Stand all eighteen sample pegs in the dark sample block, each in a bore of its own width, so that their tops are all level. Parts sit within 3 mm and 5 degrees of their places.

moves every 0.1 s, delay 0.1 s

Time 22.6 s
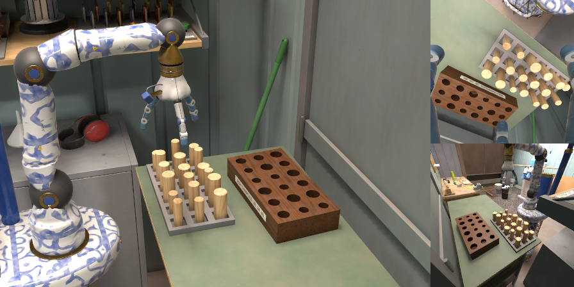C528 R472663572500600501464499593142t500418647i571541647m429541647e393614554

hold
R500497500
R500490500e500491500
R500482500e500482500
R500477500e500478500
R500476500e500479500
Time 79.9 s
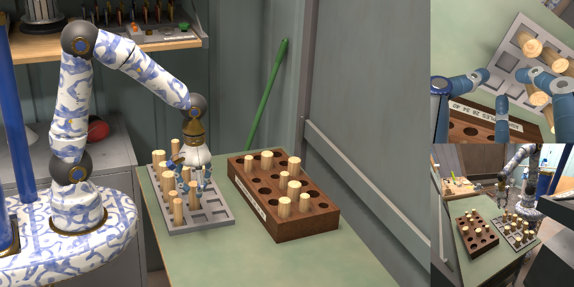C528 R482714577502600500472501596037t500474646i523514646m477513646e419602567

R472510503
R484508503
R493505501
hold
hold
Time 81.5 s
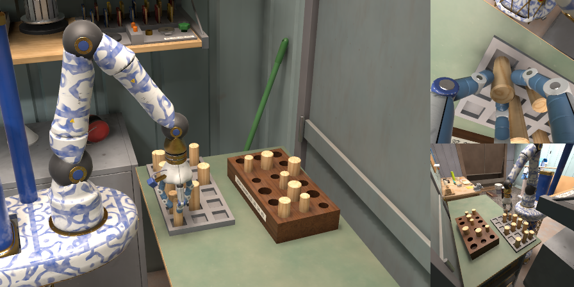C528 R471728578500600501473499596025t500480647i518510647m482510647e420602568

R500478500t500511495i486492492m514492492
R501465501m513493493
R505458503
R518463509i488493494m512493494
R532473517500499501500
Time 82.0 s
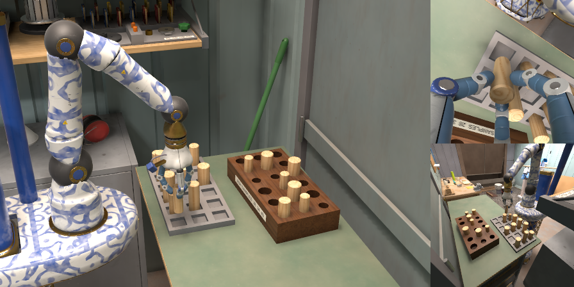C528 R472716578500600501473499596023t500480646i517510646m483509646e409601561

R541483523
R544489525500499500500
R544494524500498499500e534509528
R544497524e534512528
R544499525500499499500
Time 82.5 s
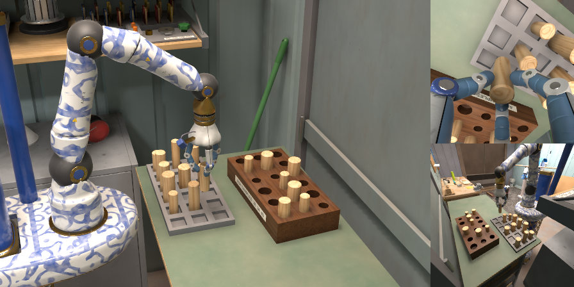C528 R493704590499600500471499596023t500480646i517510646m483509646e423604572

R545500525
R545500525501499499500
R545500525
R545501524500499499500
R545502524500498499500
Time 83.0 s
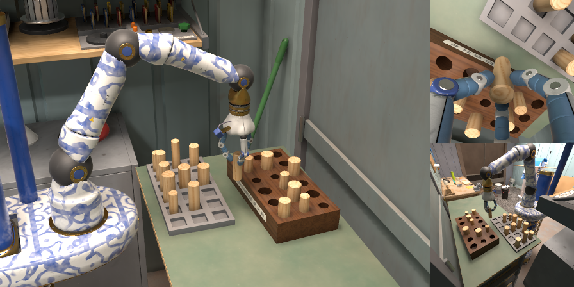C528 R517703604499600500469499595023t500480646i517510646m483509646e443614584

R544503525
R544504524501499499500
R539505522
R533508518
R520511511
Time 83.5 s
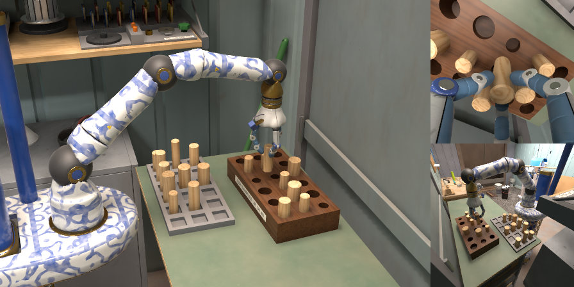C528 R540705617498600500467500594023t500480646i517510646m483509646e464635592

R509513504
hold
R501502501
hold
hold
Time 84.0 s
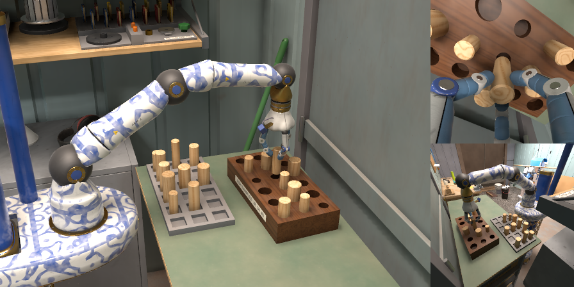C528 R546709620499600500467499594023t500480646i517510646m483509646e469643593

R498504500500499499500
R497508500
R498509501499500499500
R500510500
R500512500
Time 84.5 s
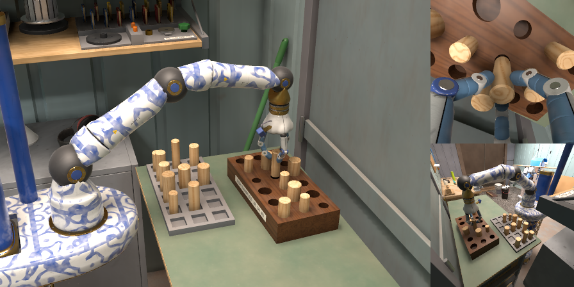C528 R545712620500600500466500594023t500480646i517510646m483509646e468642594

R500513500
R500514500
R500515500e500504504
R500513500e500504504
R500510500e501503502
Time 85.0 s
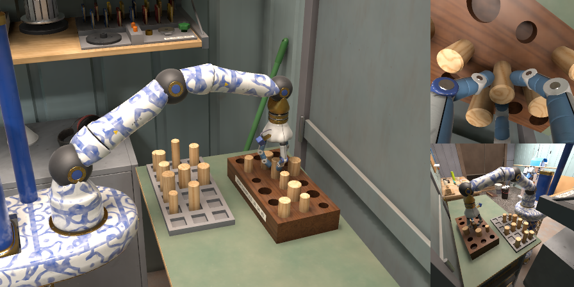C528 R545720620500600499466501594023t500480646i517510646m483509646e469644595

R500505500e501501501
Re500500501
hold
R500501500
Rt500508497i491494496m509495496
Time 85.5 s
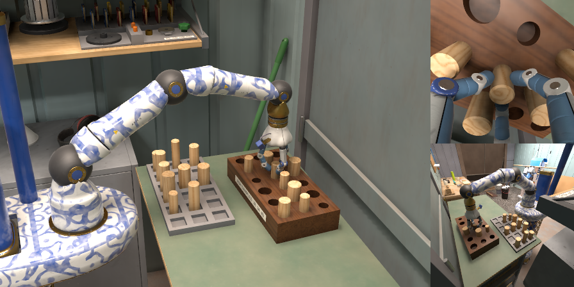C528 R545722620501600499466501594023t500480646i517510646m483509646e469644596

R500501500500501500500t500503499i497498499m503498499
R500501500500502500500t500499500i501500500m499500500
Rt500499500i501501500m499501500
R500498500t500498500i501501500m498501500
R500487500t500498500i502501500m498501500
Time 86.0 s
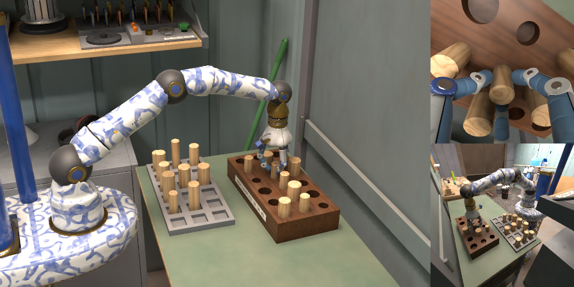C528 R545722620501600499468501595026t500478647i518510646m482510646e469644596

R498475500t500496500i503502500m497502500
R492464502t500497500
R483458504
R468468507500501501500t500494500i506504500m494504500
R455484510t500493500i507504500m493504500
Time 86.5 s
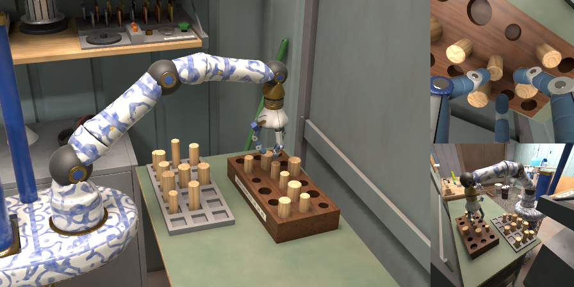C528 R540706621501600500468501595034t500474647i522512646m479512646e464637595

R449497511500501501500
R448505511500501501500
R449511512500501501500
R449515512500501501500e467480501
R450517511500501501500
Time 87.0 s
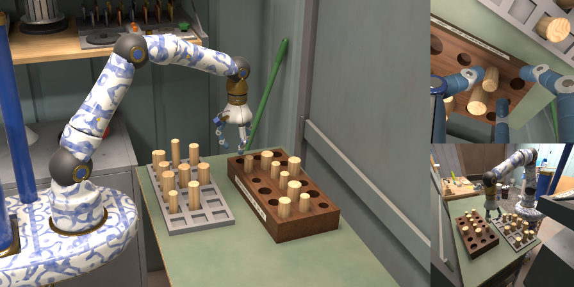C528 R512707628501600500470500595049t500468647i528516646m472516646e444619594

R452518511500502501500
R458520510
R467521508
R480520504
R491516502
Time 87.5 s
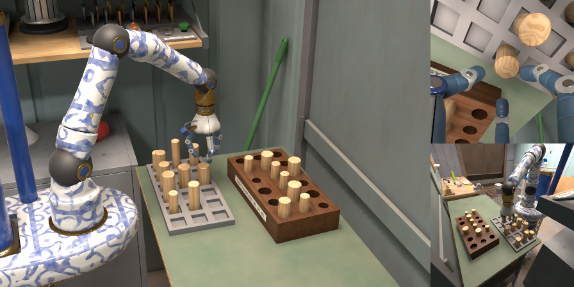C528 R490718633500600500472500596049t500468647i528516646m472516646e432613594

R497509500
hold
hold
hold
R500509501
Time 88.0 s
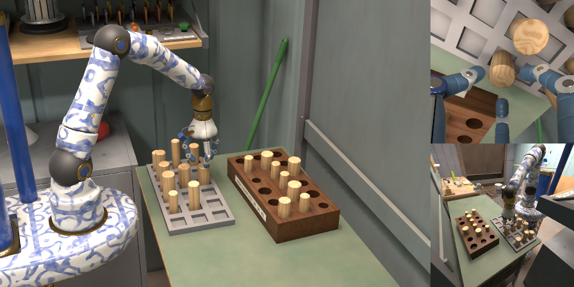C528 R488722633500600500472500596049t500468647i528516646m472516646e432613595

R501519501t500503500i498499500m502499500
R501521501t500505500i496498500m504498500
R500519500t500505500
R499511499t500505500i496498500m504498500
Rt500505500i496497500m504498500
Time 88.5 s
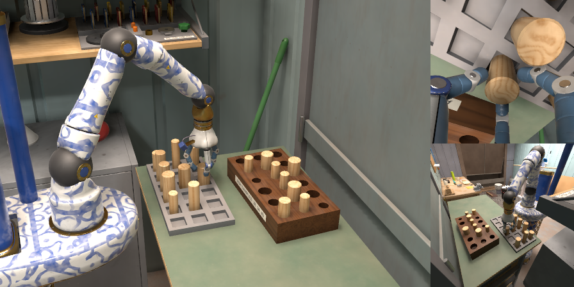C528 R489731633499600500472500596041t500473647i525515646m475514646e435616598

R500500500t500505500i496497500m504498500
Rt500502499i498499499m502499499
Rt500506497i493496497m507496497
Rt500510496i488493495m512493495
R500493500t500511496i486492494m513492494
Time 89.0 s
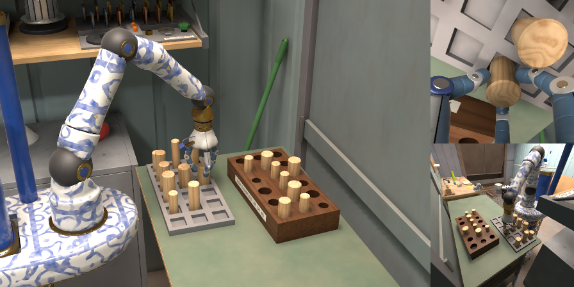C528 R489731633500600500472500596036t500475646i523513646m477513646e435617599

R500481500
R501467499
R503455497i487492494
R512454491
R526463482500500500500e500496490
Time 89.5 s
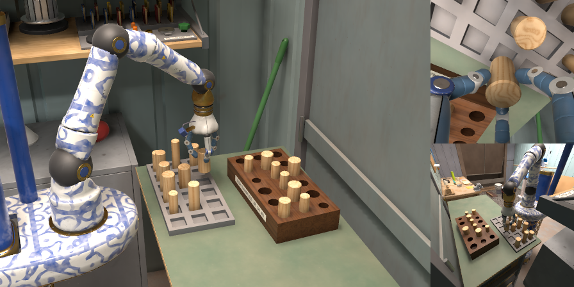C528 R490715632500600501472499596035t500476646i522513646m478513646e431612593

R537476474500499500500
R542487470500498500500
R545494468500498500500
R545499468499498500500
R544501468
